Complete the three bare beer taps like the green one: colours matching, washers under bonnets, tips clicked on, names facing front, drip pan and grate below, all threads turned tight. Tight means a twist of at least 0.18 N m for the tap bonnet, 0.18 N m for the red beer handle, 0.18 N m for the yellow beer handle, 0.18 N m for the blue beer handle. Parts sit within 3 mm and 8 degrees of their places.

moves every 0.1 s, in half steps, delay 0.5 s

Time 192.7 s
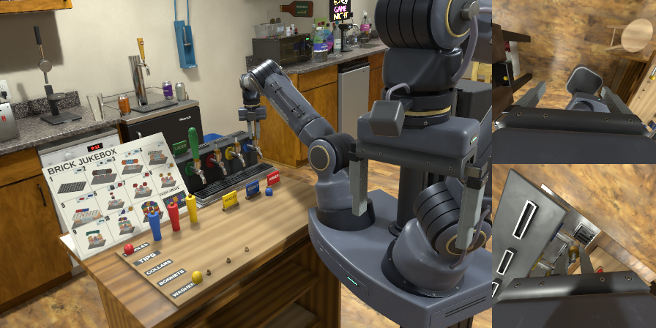C522 R501629641500600500599500489026e515554566 L546562350500600500427500568110e612522388

R504472494504488500500
R509450483508474500540
R517448455510466501540
R528466422510460501540
R534500400510458501540
R538530390508456502528
R538550390508458502500
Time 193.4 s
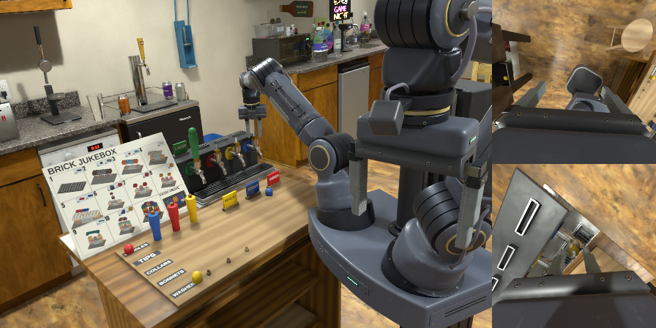C522 R501626640500600502600500495034e516552565 L546562351500600500427500568110e612522388

R538562390508458504500
R532574400508458504500
R529580412508458504500
R519572441506462504500
R510552471504470504500
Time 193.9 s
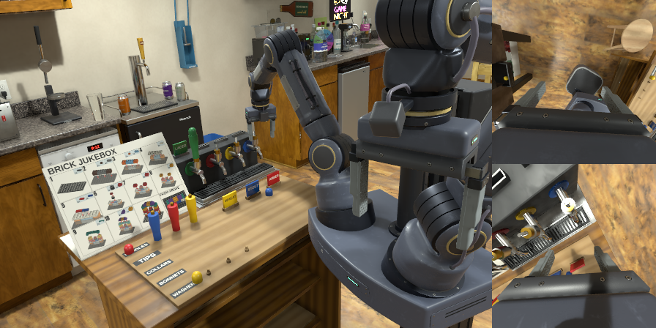C522 R509624617496599511594500533078e527531546 L546562350500600500427500568110e612522388

R503530490502482502500
R502510498
hold
hold
hold
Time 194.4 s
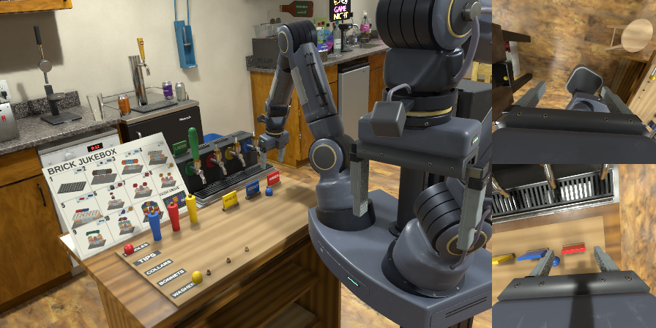C522 R516644595487598515574500567078e537525541 L546562350500600500427500568110e612522388

hold
hold
R500498500
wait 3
R500524500
R502546500
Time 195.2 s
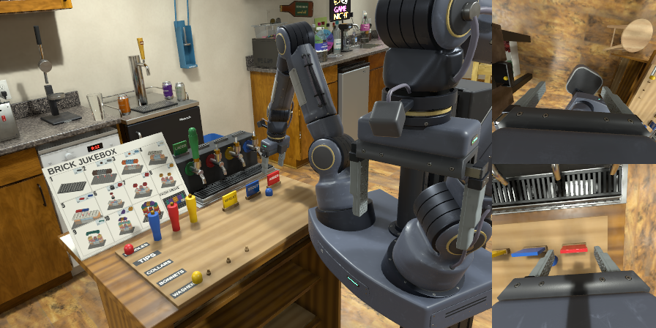C522 R516646595486598515573500569078e536525541 L546562350500600500427500568110e612522388

R502550500500502500500
R502538500
R502522500
hold
hold
R500498500500500502472
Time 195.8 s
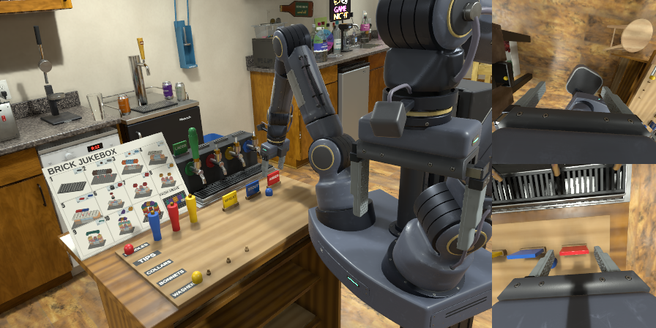C522 R516652595486598515573500569078e532529546 L546562350500600500427500568110e612522388

hold
R502498500500500500500
hold
hold
R500500500
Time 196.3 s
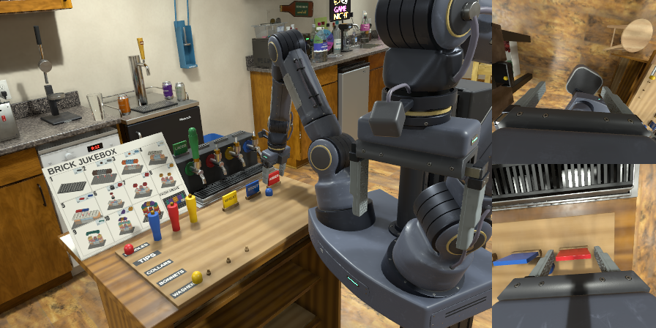C522 R516656595486598515573500568078e530531548 L546562350500600500427500568110e612522388

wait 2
R502472500
R498444500
R482428503502500502500
R460426508
R435420516504500502500
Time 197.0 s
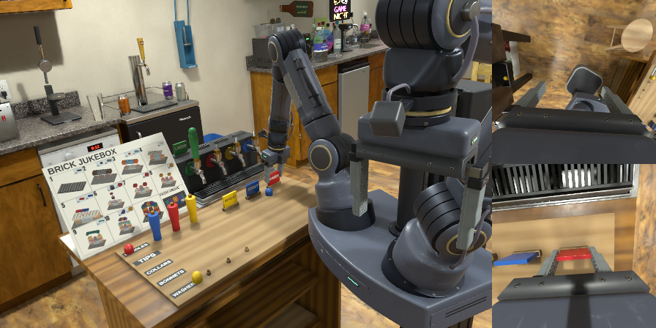C522 R516656595486598515573500568059e531531548 L546562350500600500427500568110e612522388

R415416519506500504500
R405414521508500504500
R401416522506500504500
R399418524506500506500
R403422523506500506500
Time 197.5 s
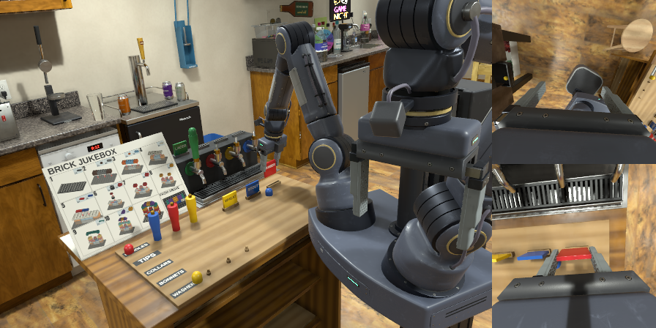C522 R511642596485597516573500568059e537525540 L546562350500600500427500568110e612522388

R403424527506500506500
R400428534508500504500
R398442546508500504500
R401458560506500506500
R414490571506500506500
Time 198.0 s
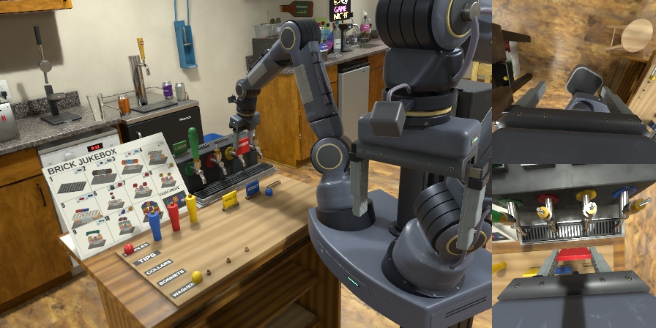C522 R486620602482596522573498568059e539523537 L546562350500600500427500568110e612522388

R428524572508498506500
R451554555508498506500
R476568533508500506500
R493554514506500506500
R500532504504500504500
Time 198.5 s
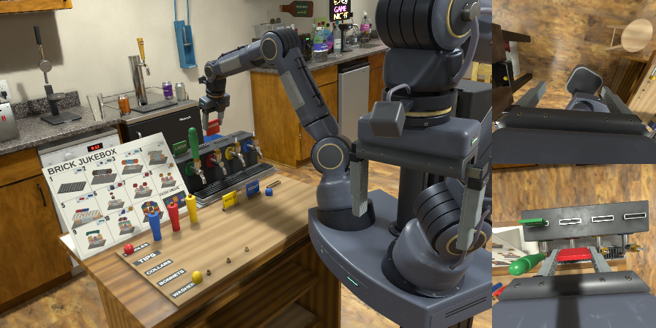C522 R459603613479594528573496568059e523530541 L546562350500600500427500568110e612522388

R504514500
R504502500502500500500
hold
hold
hold
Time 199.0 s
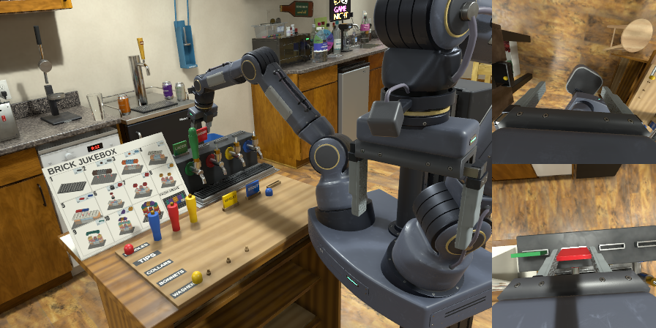C522 R447616625475591533573495568059e510541547 L546562350500600500427500568110e612522388

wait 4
R504500498
R504504498
R504506498
R504504494
R502504494498500500500
R500502496494500496500
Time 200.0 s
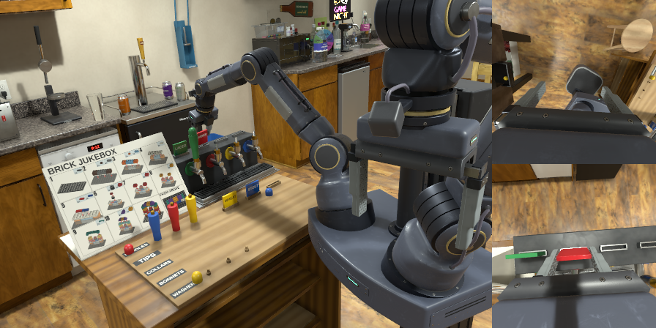C522 R447618625475591534573494568059e510541547 L546562350500600500427500568110e612522388

R500504500488500493500
R500506502483500491500
R500506502483500491500
R500504502483500491500
R500504504486500493500
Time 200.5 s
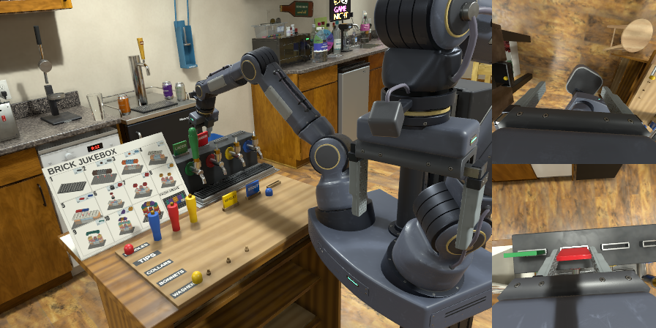C522 R447620624475591534573495568059e509542548 L546562350500600500427500568110e612522388

R502506504488500493500
R502506502
R502506500
hold
R504500500500500500500
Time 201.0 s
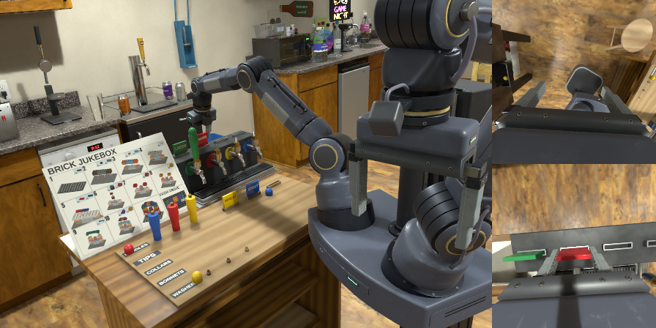C522 R447621625483597520573499568059e505552554 L546562350500600500427500568110e612522388

hold
hold
R502500500500500500519
hold
hold
